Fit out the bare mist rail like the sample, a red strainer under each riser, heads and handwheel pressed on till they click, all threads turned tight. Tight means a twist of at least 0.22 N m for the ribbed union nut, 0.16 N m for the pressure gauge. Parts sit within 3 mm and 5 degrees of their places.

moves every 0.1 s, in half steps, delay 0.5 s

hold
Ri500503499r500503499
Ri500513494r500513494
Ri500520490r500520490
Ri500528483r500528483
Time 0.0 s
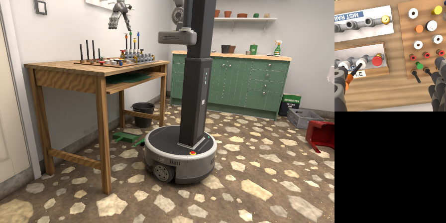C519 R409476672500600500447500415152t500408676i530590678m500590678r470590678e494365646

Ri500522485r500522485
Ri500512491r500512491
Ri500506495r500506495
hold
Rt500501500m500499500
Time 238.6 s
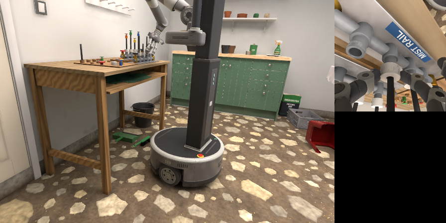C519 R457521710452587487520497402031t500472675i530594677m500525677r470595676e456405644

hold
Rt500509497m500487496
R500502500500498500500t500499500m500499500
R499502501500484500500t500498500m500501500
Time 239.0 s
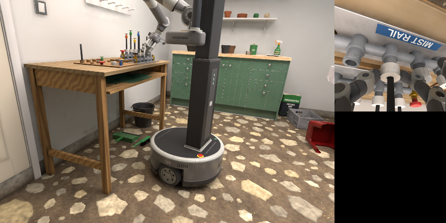C519 R457521710451587501493497400031t500472675i530594677m500525677r470595676e453407635

R500502503500464500500t500497500m500502500
R498502504500440500500t500498500m500503500
R497500506497424500500
R497498508497418500500t500499500m500501500e528494578
R497498508497416500500i500509496m500501500r500508496e522502565
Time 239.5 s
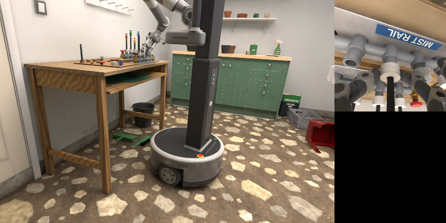C519 R457521710451587499498497400034t500470675i530594677m500527677r470595676e454407637

R497498506497416500500i500517491m500502500r500519490
R496498504499416499500i500521487r500520488
R494500505500416500500t500499501i500519487r500518488
R491500503500418500500i500514489r500512490
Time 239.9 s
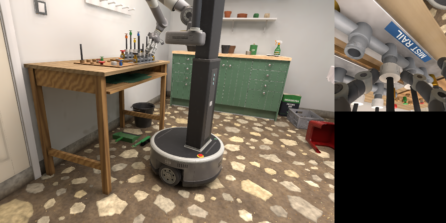C519 R456521710458587473549496413038t500468675i530594677m500529678r470595676e460404653

R493500501500418500500i500509493r500509493
R493500498499418499500i500505496
R494500497499418499500r500503498
R494500497500420500500
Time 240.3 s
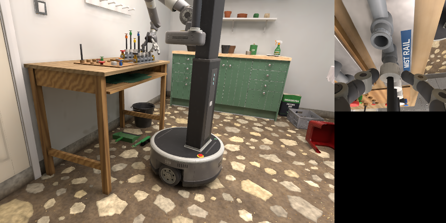C519 R456521711484587452592496461041t500467675i530615665m500531678r470615665e463405663

R494500497501438499500e484504474
R497500497501458499500
R499502499500478500500
R500500500
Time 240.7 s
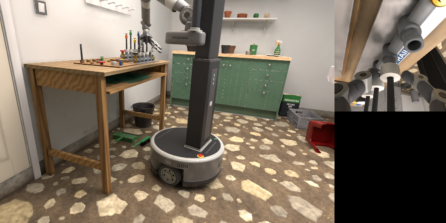C519 R455521711516586452597495524042t500466676i530624657m500531678r470625657e462407663

hold
Ri500500499
hold
Ri500501499
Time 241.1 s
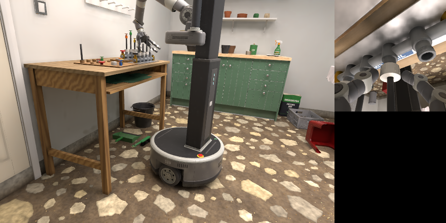C519 R455521711532586461582495557042t500466676i530624657m500531678r470625657e460407660

Rt500505500m500496501
hold
R500500500500502500500t500505500m500496500
Rt500502499i500502498m500497499
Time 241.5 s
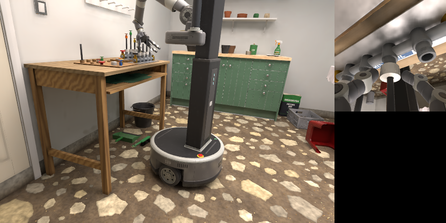C519 R455521711532586461582495556042t500466676i530622660m500531678r470625657e460407660

R501500501500510500500t500509497i500499501m500486495r500497502
R503500500500526500500t500515495i500495504m500476492r500494505
R504500502500546500500t500518494i500492506m500472490r500491508
R506500503500566500500t500519494i500491507m500472490r500492506
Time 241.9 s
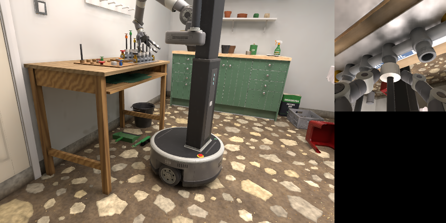C519 R455521711532586461583495556036t500470676i530623659m500529679r470625657e460407660

R507500502500580500500i500492506m500473490r500494504
R507498502500584500500t500517495i500492505m500475491r500495503
R508500500501584501500t500516495i500493505m500476492r500493504
R507500499501582501500t500515495i500493504m500478492r500492505e501490486
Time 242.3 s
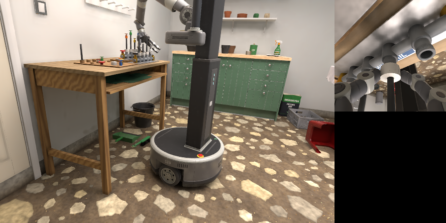C519 R455521711523586455592495538031t500472675i530618663m500526677r470616664e461407662

R507498499500582500500t500514496i500494503m500479493r500492505
R507500496500582500500t500513496i500498501m500480494r500494503
R506500495500582500500i500496502m500481494
R506500495500582500500t500512496i500495502r500498501
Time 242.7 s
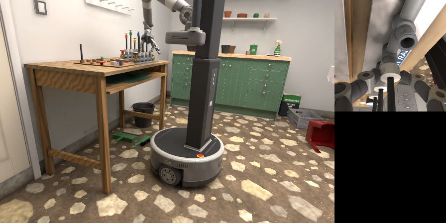C519 R456521711492587450597495476031t500472675i530608670m500526677r470608669e463405664

R503500494500582500500i500496502m500482494r500496501e473506438
R503500494500582500500t500511497i500496501m500483495
R503500494500572500500i500496502r500497501
R502500496500552500500r500498501
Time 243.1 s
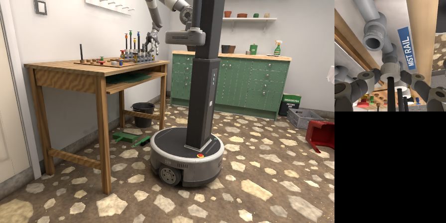C519 R457521711464586465563495423031t500472676i530603673m500526678r470600674e462403657

R500500497500530500500m500484495
R500500500500512500500
Rt500510497m500485495
hold
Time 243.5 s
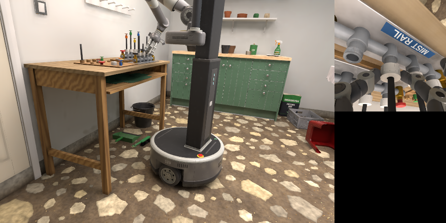C519 R457521710450586492507495400032t500472676i530597675m500527678r470596675e456405643

hold
Rt500505499m500492498
R500500500500498500500t500501500m500499500
R500500500500484500500t500498500m500501500
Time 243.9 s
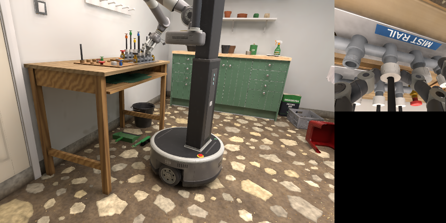C519 R457521710449586499493495400032t500472676i530595677m500527678r470594676e454407638

R500500503500464500500t500497500m500502500
R498500504500440500500t500496500m500504500
R497500506500424500500
R497500508499418499500i500502499m500502500r500502499
R495500507499416499500i500516491r500515492e519504559
R494500505500416500500i500517491r500517491e512508546
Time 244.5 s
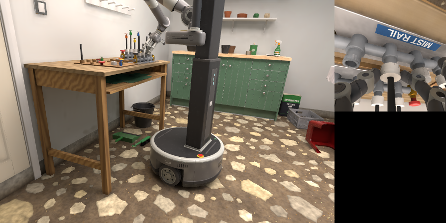C519 R457521710450586495502495400035t500470676i530595677m500528678r470594676e456405642

R494500503500418500500i500516490r500516490e510510537
R494500503500418500500i500515489r500515489
R494500503500418500500i500512491r500513490
R493500501500418500500i500510492r500509494
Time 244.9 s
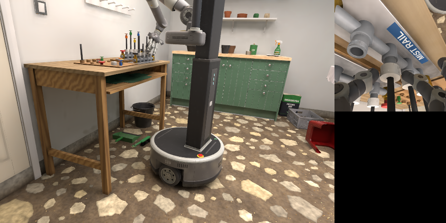C519 R457521711461587468557495418042t500467676i530596676m500532678r470595676e462403657

R493500498500418500500r500505496
R492500497500418500500r500503498
R493500495501422499500
R496500496501438499500
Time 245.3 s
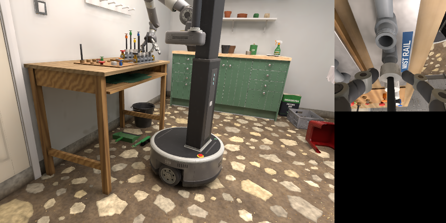C519 R456521711488587451595495469042t500466676i530617663m500532678r470616663e463405664

R497500497500458500500
R500500500500478500500
hold
R500500500
